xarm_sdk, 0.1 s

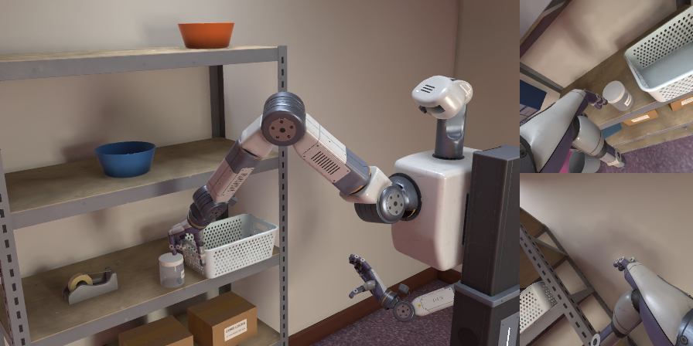R 421 -2 717, 62 77 13, 67 -61 43, 96, tips 15 -36 106, 21 130 107, 4 131 108, -12 131 105, -31 125 84. L 452 577 934, 4 1 -100, -96 -27 -4, 96, tips 15 9 124, 24 -103 125, 6 -102 125, -10 -40 66, -22 -39 59. Base. Camera -802 1135 1562, 81 -52 -27, -54 -84 -2
right.set_servo_cartesian([421.0, -2.1, 716.8, 73.5, -63.3, 155.8])
right.set_gripper_position(850)
right.move_thumb(15.0, -36.4, 106.2)
right.move_index(21.1, 129.9, 106.9)
right.move_middle(4.2, 130.5, 108.3)
right.move_ring(-12.4, 131.1, 104.6)
right.move_little(-30.6, 124.9, 83.5)
left.set_servo_cartesian([452.3, 577.1, 934.5, -177.6, -0.3, -74.1])
left.set_gripper_position(850)
left.move_thumb(14.6, 9.0, 124.0)
left.move_index(23.7, -102.6, 125.3)
left.move_middle(5.9, -102.3, 125.2)
left.move_ring(-10.0, -40.4, 66.3)
left.move_little(-21.7, -39.2, 59.3)
base.move(0.0, 0.0, 0.0)

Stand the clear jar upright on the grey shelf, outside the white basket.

finish()
